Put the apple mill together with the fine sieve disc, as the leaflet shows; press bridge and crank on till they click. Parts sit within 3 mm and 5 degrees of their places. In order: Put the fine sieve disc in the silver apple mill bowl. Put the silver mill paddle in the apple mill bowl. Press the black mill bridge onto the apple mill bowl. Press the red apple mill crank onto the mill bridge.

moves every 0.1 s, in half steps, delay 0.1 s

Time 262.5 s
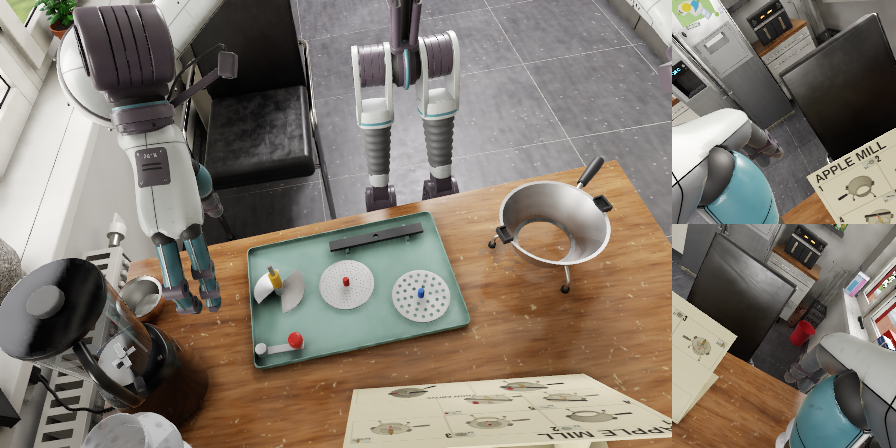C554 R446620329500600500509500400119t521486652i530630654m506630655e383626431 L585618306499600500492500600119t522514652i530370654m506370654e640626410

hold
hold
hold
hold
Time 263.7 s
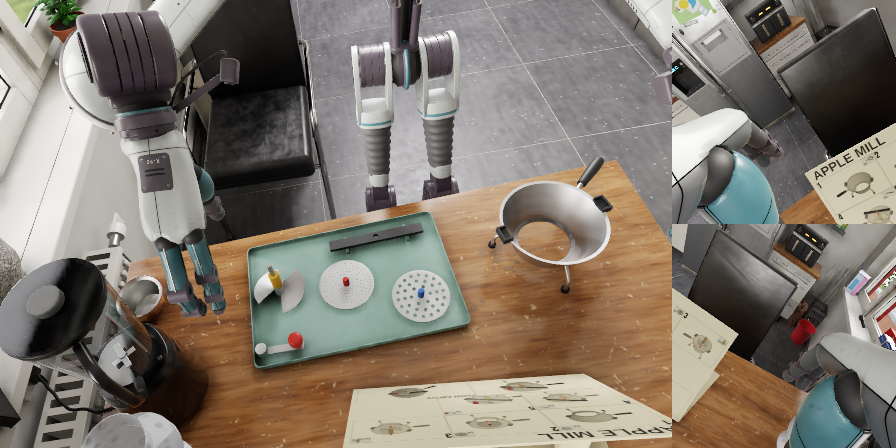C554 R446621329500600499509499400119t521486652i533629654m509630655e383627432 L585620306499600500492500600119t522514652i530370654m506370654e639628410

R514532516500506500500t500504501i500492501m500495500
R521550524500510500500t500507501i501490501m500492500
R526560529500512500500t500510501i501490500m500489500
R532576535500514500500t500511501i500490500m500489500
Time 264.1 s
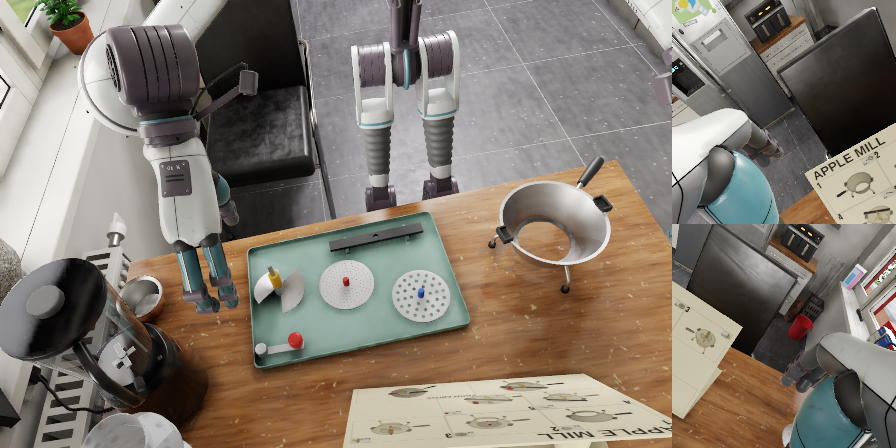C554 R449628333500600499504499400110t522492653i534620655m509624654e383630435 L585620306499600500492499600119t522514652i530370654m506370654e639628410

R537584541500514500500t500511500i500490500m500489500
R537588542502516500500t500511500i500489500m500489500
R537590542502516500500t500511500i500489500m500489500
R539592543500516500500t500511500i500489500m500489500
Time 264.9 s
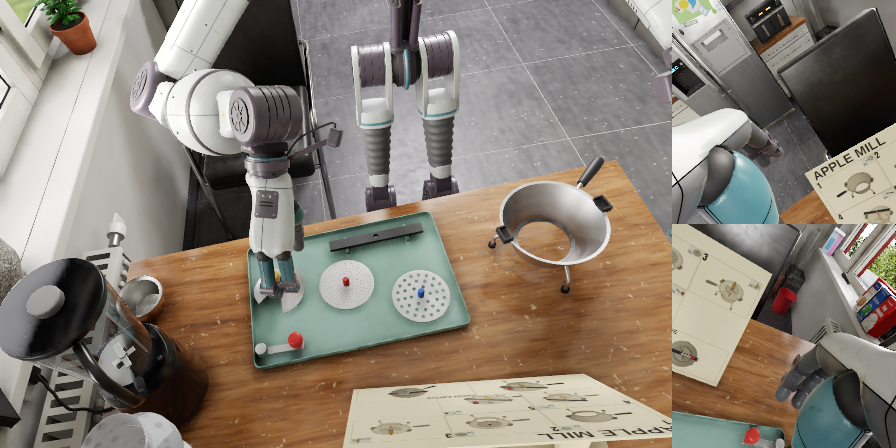C554 R464665350500600500481500402056t522518653i534593655m509597655e390648451 L585620306499600500492500600119t522514652i530370654m506370654e639628410

R539592543502516500500t500509500i500494500m500488500
R537592542500516502500t500510500i500494500m500495500e533542540
R537592542500516502500t500509500m500495500e533540541
R537592542500514500500t500503499i500495499m500497499e537540542
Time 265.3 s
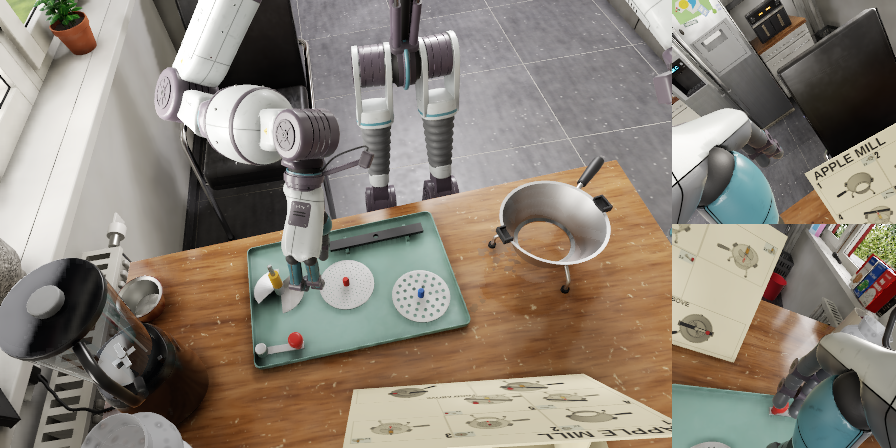C554 R471684359500600500470500405035t522529654i534584655m509585655e396658460 L585620306499600500492500600119t522514652i530370654m506370654e639628410

R535588540500514500500t501516496i499490497m500489497e539540541
R530578537500514500500t500502500i500500499m500499500e536534536
R526566529500512500500t500508498i500498499m500497499e531526531
R518552519500508500500t499494502i501506502m500504502
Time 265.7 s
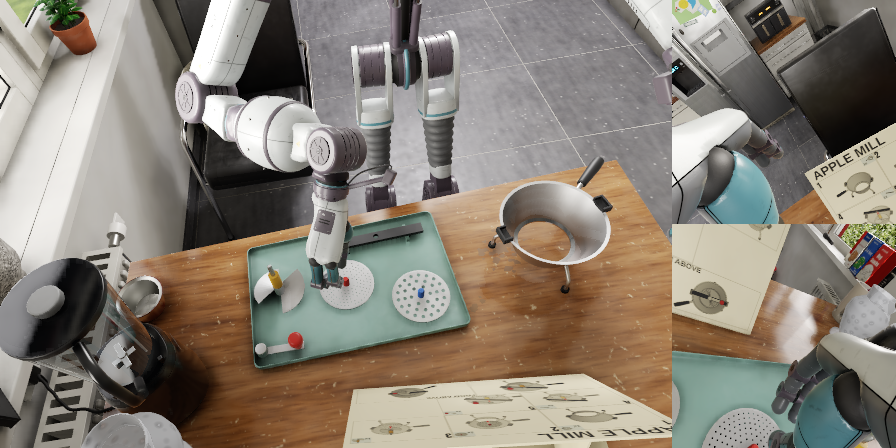C554 R478699366500600500461500408017t522539651i533577653m509578653e404666468 L585620306499600500492499600119t522514652i530370654m506370654e639628410

R511538513500504502500i500503501
R504524507
R503512503
hold
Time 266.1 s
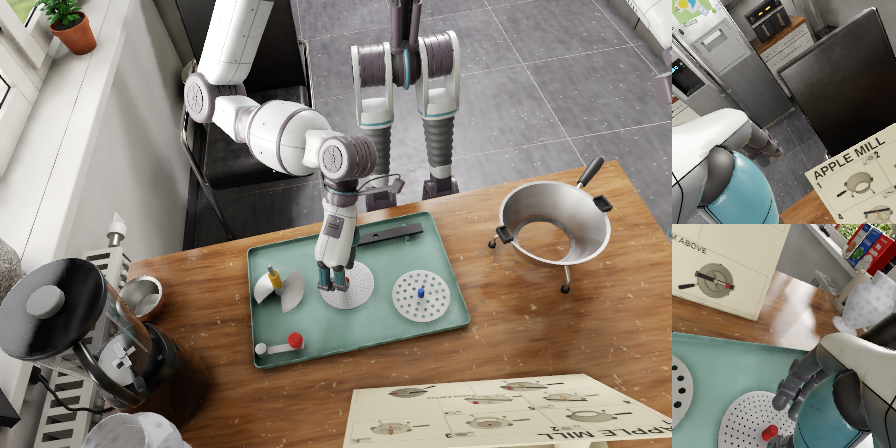C554 R480708369500600500457500410027t521534653i534582654m509581655e407669472 L585620306500600501492499600119t522514652i530370654m506370654e639628411

hold
hold
R500512500
R502522499500502498500
R502530500
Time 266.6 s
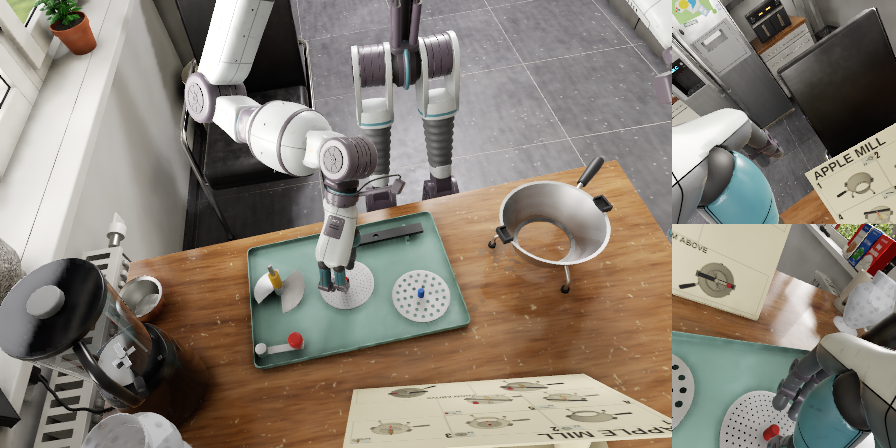C554 R480709369500600500457500410028t521534653i533582654m509582655e408669472 L585620306499600500492500600119t522514652i530370654m506370654e639628410

R500526500
R500522500
R500516500
R500510500
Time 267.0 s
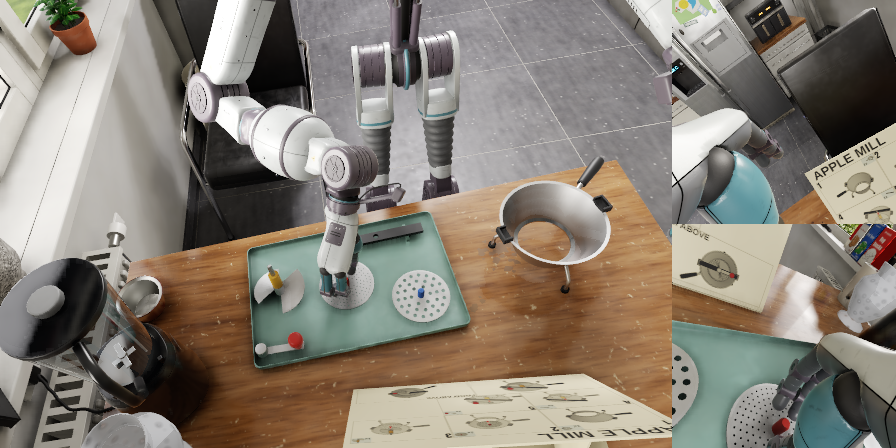C554 R481715369501600500457500410028t521534653i533582654m509582655e409670474 L585620306499600500492500600119t522514652i530370654m506370654e639628410

hold
hold
Rm500501500
Rt500503500i500499500m500498500
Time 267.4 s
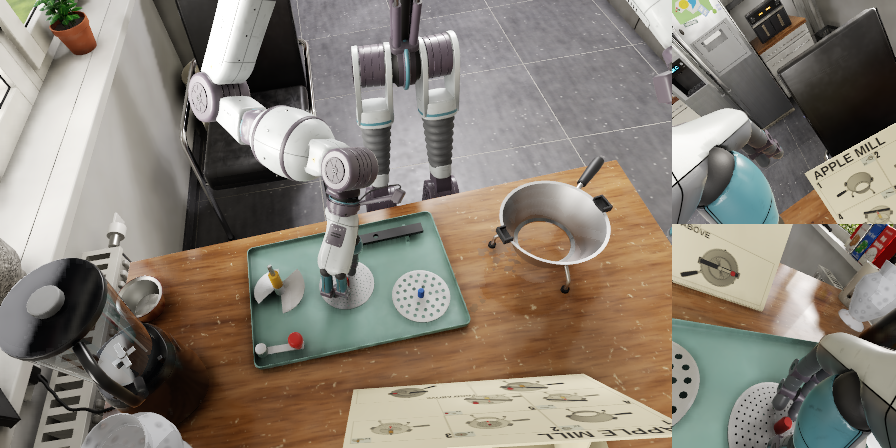C554 R481715369501600500457501410028t521534653i533582654m509582655e409670474 L585620306499600500492500600119t522514652i530370654m506370654e639628411

Rt500506500i500496500m500495500
hold
Rt500506500i500496500m500495500
Rt500507499i500496500m500495499
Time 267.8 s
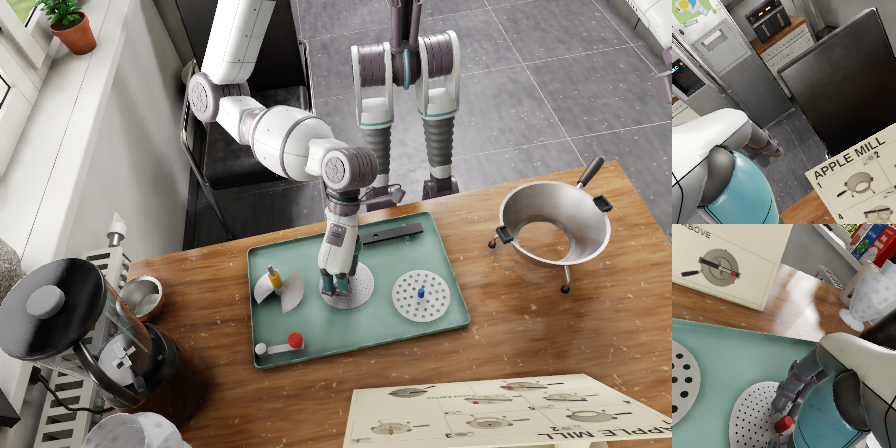C554 R481715369501600501457501410021t521536654i533579654m509577655e409670474 L585620306499600500492500600119t522514652i530370654m506370654e639628411

Rt500507499i500496500m500495499
Rt501507499i500496500m500495500
Ri500496500m500496500
Rt501506500i500496500m500496500
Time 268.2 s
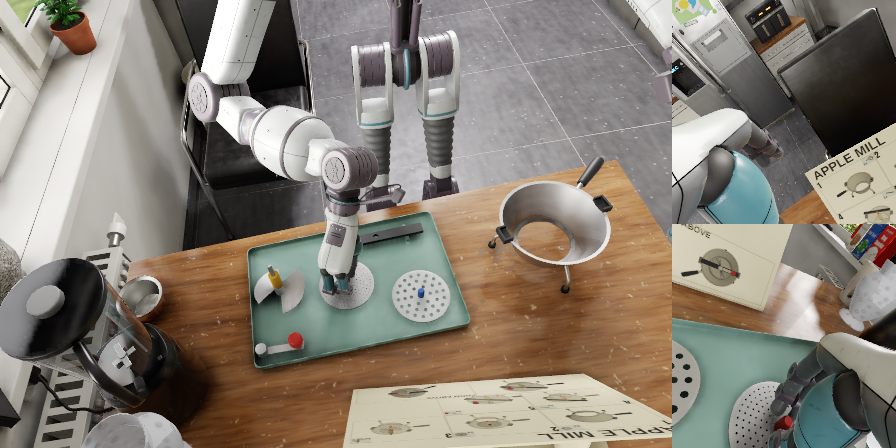C554 R481715369501600501457501410012t521541653i533574654m509572654e409670474 L585620306499600500492500600119t522514652i530370654m506370654e639628411

Ri500495500m500501500
Rt500506500i500495500
Rt500507499i500495500
Rt500507499i500495500
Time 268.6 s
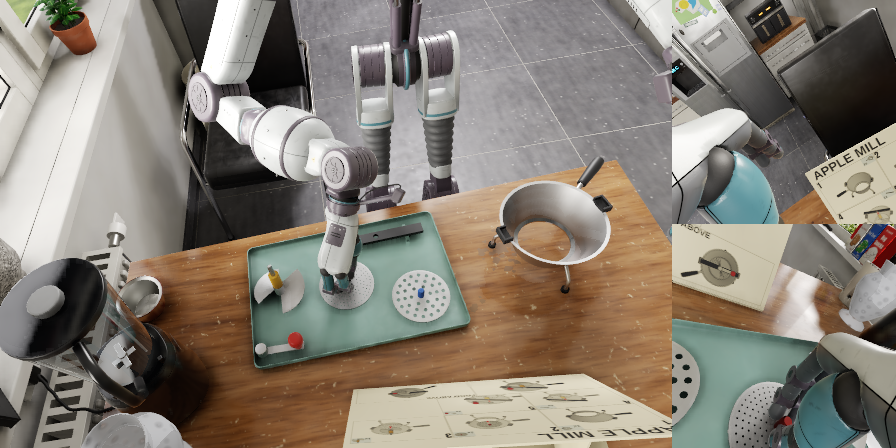C554 R481715369501600500457501410006t521544654i534569655m509572655e409670474 L585619306499600500492500600119t522514652i530370654m506370654e639628411

Rt501506498i500499499m500498499
Rt501509497i499498498m500495498
Rt502513495i499496497m500493497
R499502498t502512496
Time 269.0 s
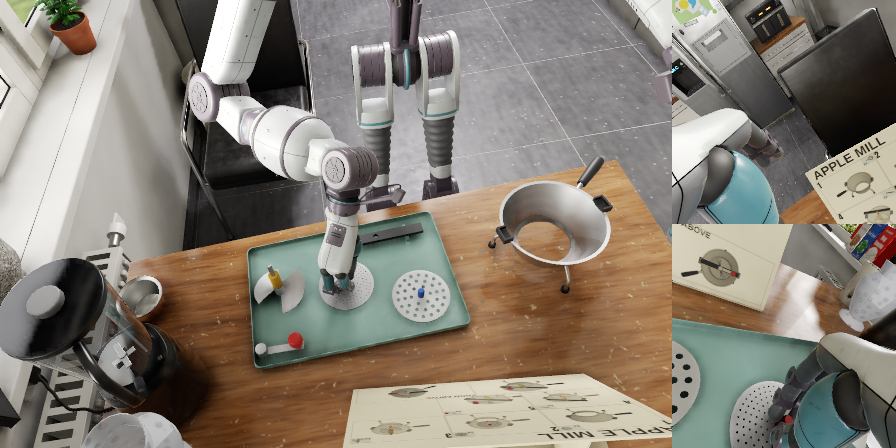C554 R481715369501600500457501410003t521546653i534567654m509572654e409670474 L585620306499600500492500600119t522514652i530370654m506370654e639628411

R500490500i499496499
R502472500e493496488
R510452501500496502500e495494480
R520440501500494500500e500496475
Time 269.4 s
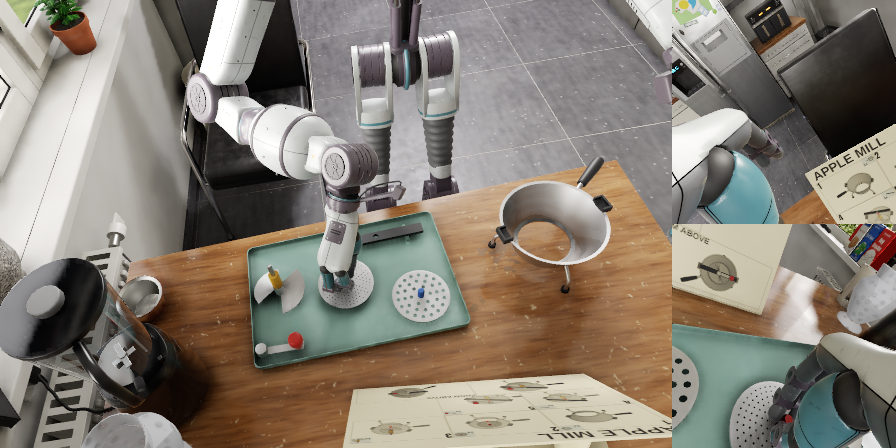C554 R481712369501600500457500410002t522547653i534567654m509572654e409670473 L585620306500600500492500600119t522514652i530370654m506370654e639628410

R543434503500488500500
R560436509502482500500
R580440510502478500500
R591442509500474500500
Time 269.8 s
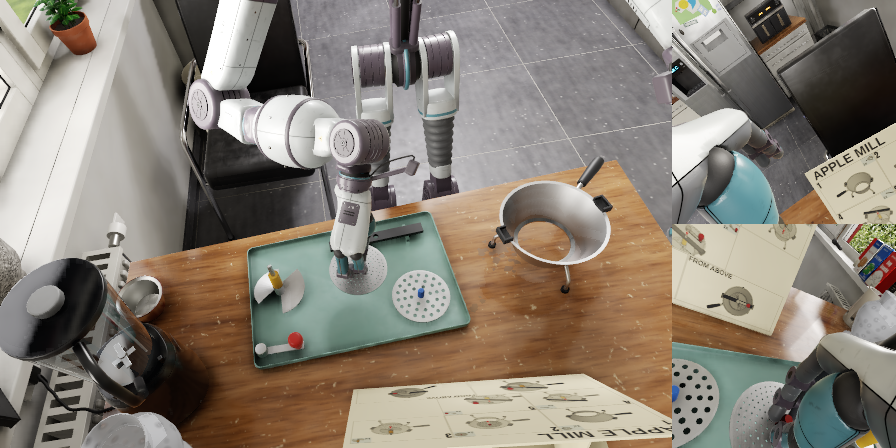C554 R490698370500600500466500406002t522547653i534567654m509572654e410670467 L585620306500600500492500600119t522514652i530370654m506370654e639628410

R598452511500472500500e544512447
R600458513500472500500e547510446
R602464512502470499500t500510497e553512447
R604468512502470499500e559512449
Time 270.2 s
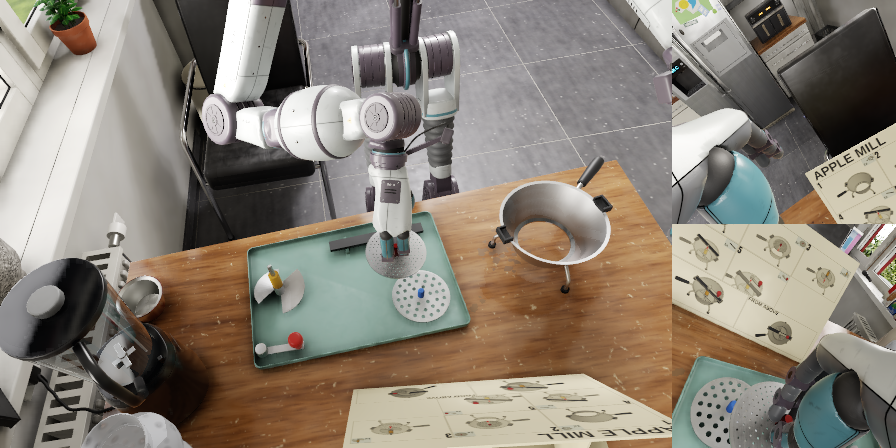C554 R511688373500600500485500401002t522547653i534567654m509572654e420673457 L585619306500600500492500600119t522514652i530370654m506370654e639628410

R606470513500470498500e560510451
R606472513500470498500e562508452
R606474513500470498500e566506453
R606476513500468498500e568504453
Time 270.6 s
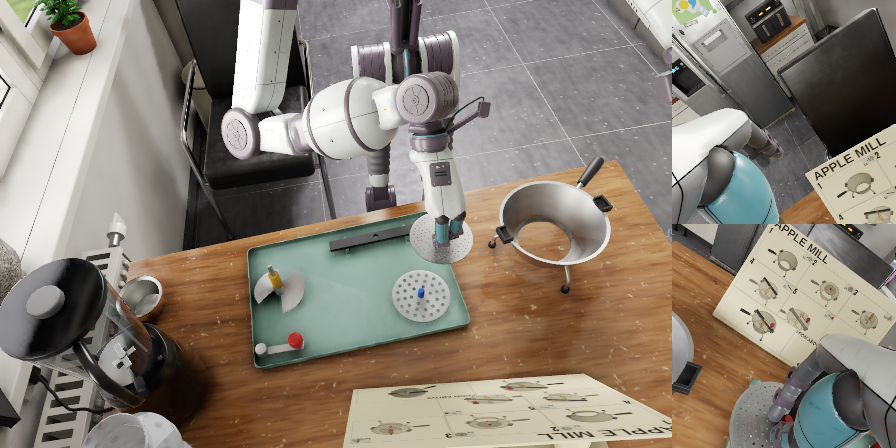C554 R530683375500600500504500400002t521547653i534567654m509572654e433675446 L585619306500600500492500600119t522514652i530370654m506370654e639628410

R606476513500468498500e568500453
R606478513502470499500e569498456
R606478513500470498500e571496458
R608482513500468498500e570494460
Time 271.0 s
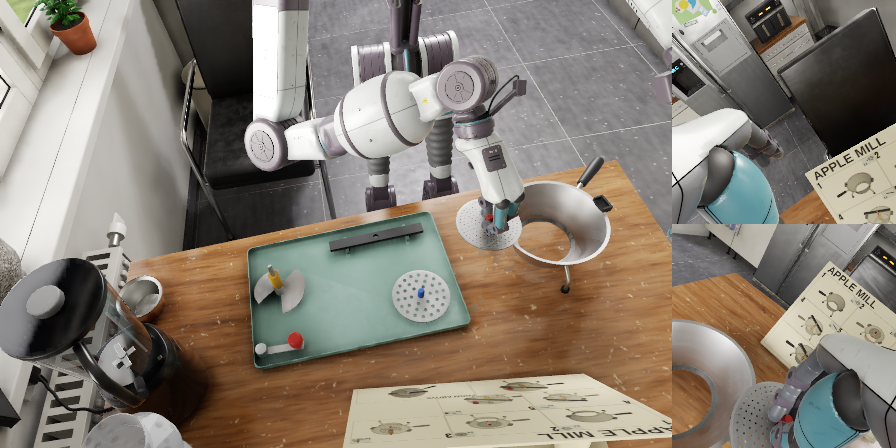C554 R555678378500600500529501404002t521547653i534567654m509572654e447675436 L585619306500600500492500600119t522514652i530370654m506370654e639628410

R606488513500468498500e569494464
R602494512500470498500e566492469
R590506511500474498500e554492477
R574516509500480498500
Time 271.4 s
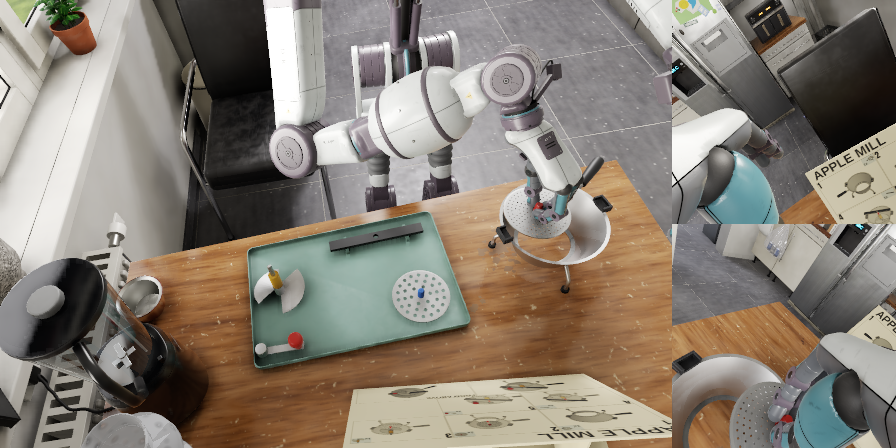C554 R576676381499600500549501413002t521547653i534567654m509572654e462674428 L585620306500600500492500600119t522514652i530370654m506370654e639628410

R546526508500486498500
R522528504
R506522501
R502514500500500498500
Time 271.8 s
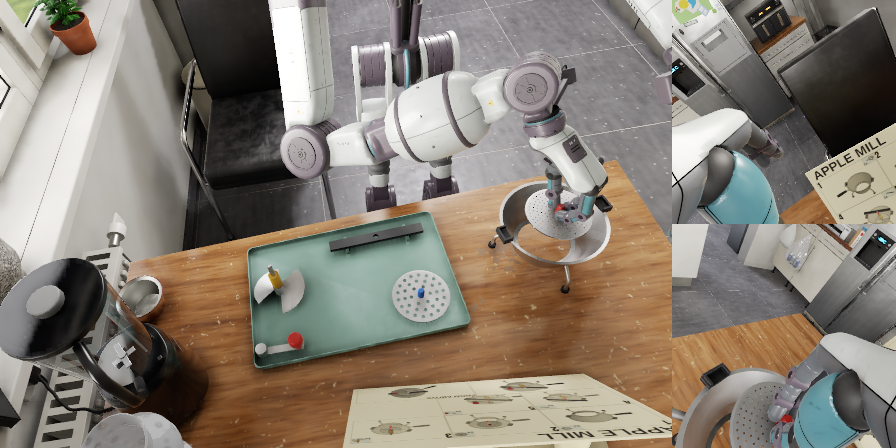C554 R585680382499600500556501417002t521547653i534567654m509572654e468673427 L586620306499600500492500600119t522514652i530370654m506370654e639628410

hold
hold
hold
hold
R498518501499500498500
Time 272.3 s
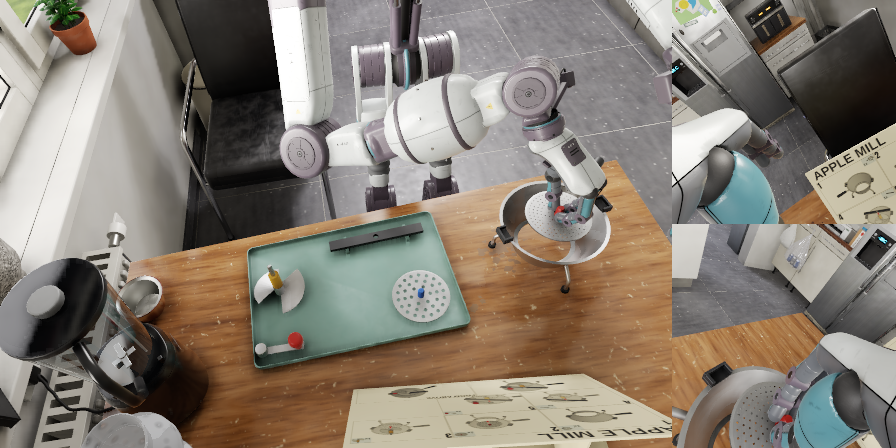C554 R585682382500600501556501417002t521547653i534567654m509572654e468674428 L585620306499600500492500600119t522514652i530370654m506370654e639628410

R495536505499500496500
R495552505
R497556503499500496500
R498562501
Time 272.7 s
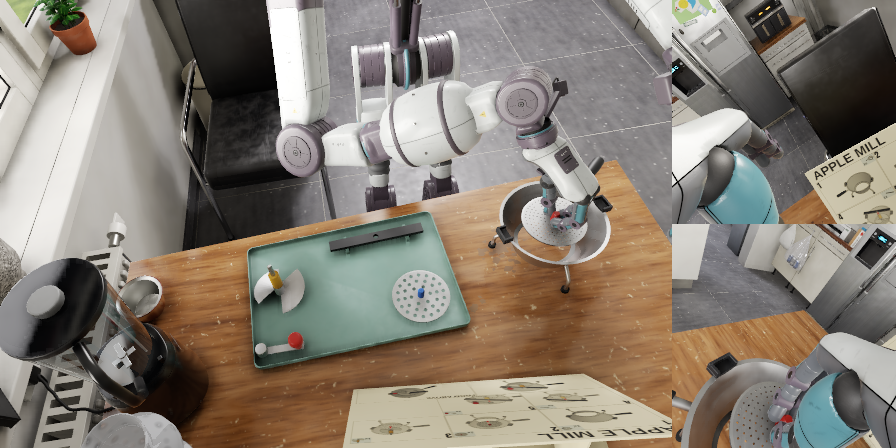C554 R585688383502600500556499417002t521547653i534567654m509572654e465676431 L585620306499600500492499600119t522514652i530370654m506370654e639628410

R498562501e480508520
R500554502e486504513
R500546500
R500532500
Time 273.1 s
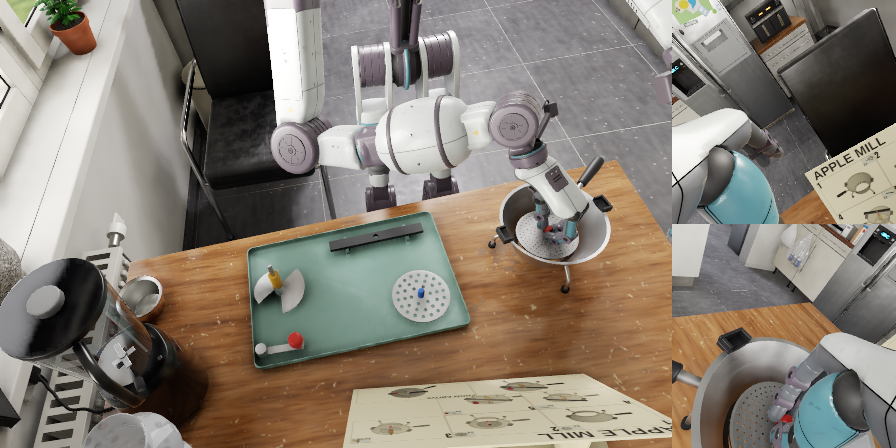C554 R585700383503600500556499417002t521547653i534567654m509572654e461677436 L585619306499600500492500600119t522514652i530370654m506370654e639628410

R500522500t499510497i499497499m499493497
R500512500
hold
hold
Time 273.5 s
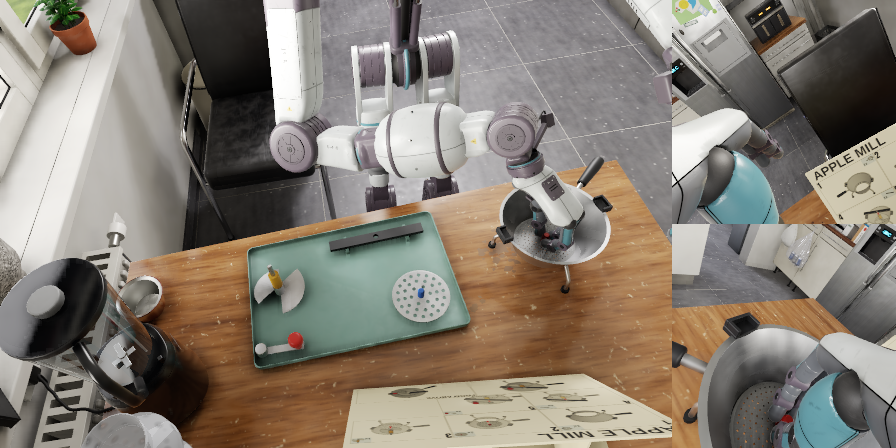C554 R585705383503600500556498417002t521547653i533567654m508572654e460678437 L585619306500600500492500600119t522514652i530370654m506370654e639628410

Rt500507498m500494498
R500502500t500502499i500499499m500498499
R500500500t500499500i500501500m500501500
R500496500
R498480500t500499500i500501500m500501500
R498458500t500499500i500501500m500501500
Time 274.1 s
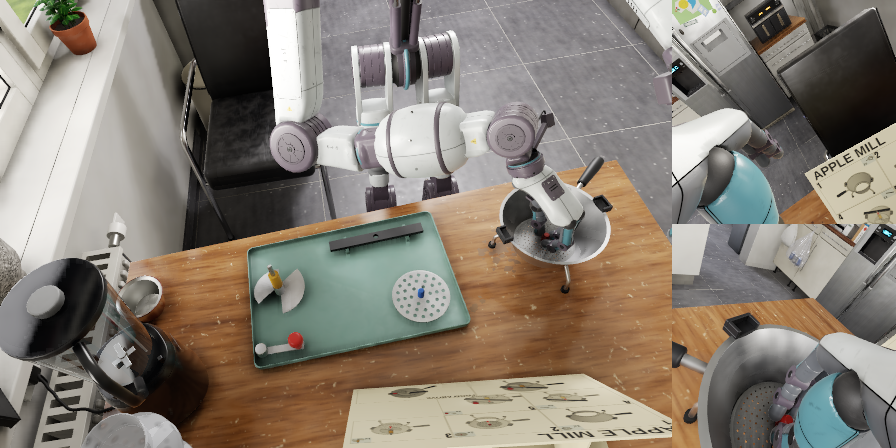C554 R585705383503600500556498417004t521546653i534568654m508573655e460678437 L585620306499600500492499600119t522514652i530370654m506370654e639628410

R492434500500502500500t500497500i500503500m500503500
R480420499500504500500t500493500i500509500m500507500e502488476
R458414495500508500500t500490500i500512500m500510500e488486476
R434418491501514502500t500488500i500513500m500511500e475488483
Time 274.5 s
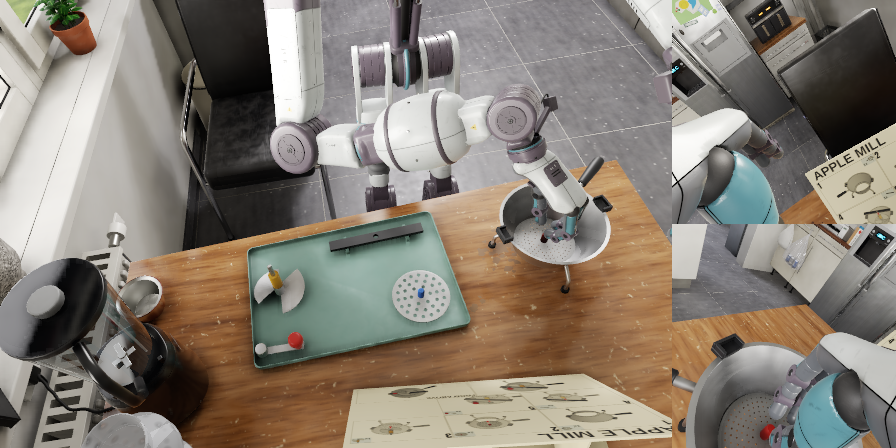C554 R583693383504600500555498417010t521543653i534571654m508576655e461677435 L585620306499600500492500600119t522514652i530370654m506370654e639628410

R412434490501518502500t500490500i500510501m501508500e460492496
R400450489501522502500e445494506
R389470488501524502500m501500500e434496516
R386480487500524502500i500501500m500499500e428494523
